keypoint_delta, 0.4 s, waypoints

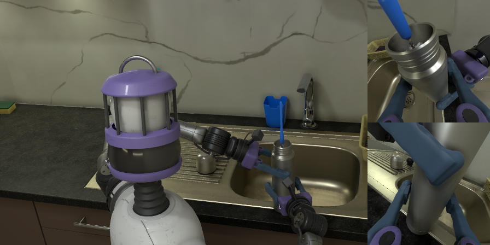R 188 963 1315, -17 9 98, 99 0 17, 71. L 192 894 1311, 89 43 -15, -17 0 -99, 66. Camera 1900, -5 48 88, 99 11 0

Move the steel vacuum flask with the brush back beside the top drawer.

R500500497472500496529500505 L500498500502500509498500490
